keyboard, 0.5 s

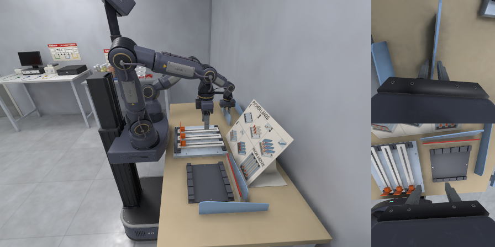R 77 408 702, 0 100 0, 4 0 -100, 60. L 295 642 1223, 0 100 0, -100 0 -4, 21. Base. Camera 1500, -2 50 86, 100 4 0

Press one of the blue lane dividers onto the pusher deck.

L> x21
